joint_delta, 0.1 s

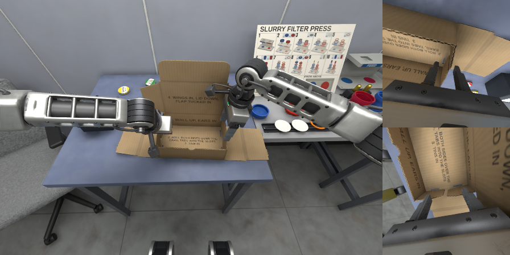R joints 57 33 -67 93 -111 89 -36, 453 -115 85, -1 14 -99, 100 0 -1, 74. L joints 74 36 -103 109 -137 69 -96, 460 111 59, 44 -2 -90, 5 100 0, 36. Torso joints 432. Base. Head 0 52. Camera 113 0 518, 62 0 -79, 0 -100 0

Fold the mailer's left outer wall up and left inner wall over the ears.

R491492492476501493487501 L546508526492628529432500 T499 B500500500 E499499
